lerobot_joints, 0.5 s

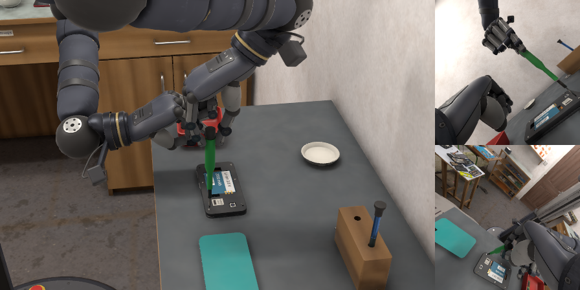R joints 72 25 -97 76 100 -102 -142, 448 -160 1027, -1 0 -100, -97 -26 1, 1, tips 16 36 124, 16 61 124, 7 45 63, -10 43 56, -22 42 51. L joints 14 -2 -84 64 -82 -92 103, 435 -48 961, 83 26 -49, -51 2 -86, 0, tips 21 -44 81, 17 -48 124, 6 -44 74, -10 -40 66, -23 -38 60. Torso joints 921. Base. Camera 509 -868 1489, -6 83 -56, 100 7 -1
{"right_j1.pos": 71.5, "right_j2.pos": 25.0, "right_j3.pos": -97.0, "right_j4.pos": 76.2, "right_j5.pos": 100.3, "right_j6.pos": -101.6, "right_j7.pos": -142.0, "right_grip.pos": 2, "right_thumb_x.pos": 15.6, "right_thumb_y.pos": 36.3, "right_thumb_z.pos": 124.4, "right_index_x.pos": 15.6, "right_index_y.pos": 60.8, "right_index_z.pos": 124.3, "right_middle_x.pos": 6.7, "right_middle_y.pos": 44.7, "right_middle_z.pos": 63.1, "right_ring_x.pos": -9.8, "right_ring_y.pos": 43.0, "right_ring_z.pos": 56.1, "right_little_x.pos": -21.8, "right_little_y.pos": 41.5, "right_little_z.pos": 50.9, "left_j1.pos": 14.3, "left_j2.pos": -2.4, "left_j3.pos": -84.1, "left_j4.pos": 63.5, "left_j5.pos": -81.8, "left_j6.pos": -92.1, "left_j7.pos": 103.3, "left_grip.pos": 0, "left_thumb_x.pos": 21.1, "left_thumb_y.pos": -44.0, "left_thumb_z.pos": 80.6, "left_index_x.pos": 17.2, "left_index_y.pos": -47.9, "left_index_z.pos": 124.4, "left_middle_x.pos": 6.1, "left_middle_y.pos": -43.7, "left_middle_z.pos": 74.1, "left_ring_x.pos": -10.2, "left_ring_y.pos": -40.4, "left_ring_z.pos": 66.4, "left_little_x.pos": -22.6, "left_little_y.pos": -38.3, "left_little_z.pos": 60.1, "t1.pos": 920.9, "forward.pos": 0.0, "left.pos": 0.0, "turn_left.pos": 0.0}

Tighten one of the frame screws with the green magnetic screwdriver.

{"right_j1.pos": 71.5, "right_j2.pos": 26.5, "right_j3.pos": -96.8, "right_j4.pos": 78.7, "right_j5.pos": 99.7, "right_j6.pos": -100.5, "right_j7.pos": -141.3, "right_grip.pos": 0, "right_thumb_x.pos": 17.9, "right_thumb_y.pos": 55.0, "right_thumb_z.pos": 117.1, "right_index_x.pos": 18.4, "right_index_y.pos": 42.6, "right_index_z.pos": 116.9, "right_middle_x.pos": 6.7, "right_middle_y.pos": 44.8, "right_middle_z.pos": 63.1, "right_ring_x.pos": -10.0, "right_ring_y.pos": 42.4, "right_ring_z.pos": 55.7, "right_little_x.pos": -21.2, "right_little_y.pos": 40.8, "right_little_z.pos": 51.5, "left_j1.pos": 14.3, "left_j2.pos": -2.4, "left_j3.pos": -84.1, "left_j4.pos": 63.5, "left_j5.pos": -81.8, "left_j6.pos": -92.1, "left_j7.pos": 103.2, "left_grip.pos": 0, "left_thumb_x.pos": 21.1, "left_thumb_y.pos": -43.9, "left_thumb_z.pos": 80.6, "left_index_x.pos": 16.8, "left_index_y.pos": -47.8, "left_index_z.pos": 125.0, "left_middle_x.pos": 5.9, "left_middle_y.pos": -43.9, "left_middle_z.pos": 74.8, "left_ring_x.pos": -9.9, "left_ring_y.pos": -40.3, "left_ring_z.pos": 66.1, "left_little_x.pos": -22.6, "left_little_y.pos": -38.4, "left_little_z.pos": 60.0, "t1.pos": 920.9, "forward.pos": 0.2, "left.pos": -0.1, "turn_left.pos": 0.0}
